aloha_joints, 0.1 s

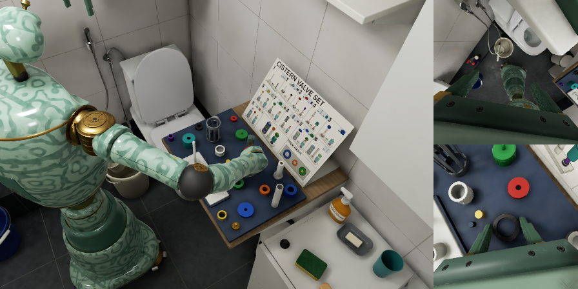R joints 87 93 -115 86 -69 50 -81, 368 -555 33, 36 30 -88, 64 -77 0, 57. L joints 135 38 -113 84 162 -121 83, 478 246 392, 0 0 -100, 0 -100 0, 110. Torso joints 420. Base. Camera -319 -826 1115, 53 30 -79, 50 -87 1
[2.355, 0.668, -1.968, 1.461, 2.831, -2.115, 1.446, 1.00, 1.522, 1.617, -2.013, 1.494, -1.210, 0.875, -1.409, 0.52, 0.420, 0.000, 0.000, 0.000]

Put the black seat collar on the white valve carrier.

[2.355, 0.669, -1.968, 1.462, 2.832, -2.115, 1.446, 1.00, 1.527, 1.629, -2.001, 1.507, -1.233, 0.889, -1.398, 0.49, 0.420, 0.000, 0.000, 0.001]
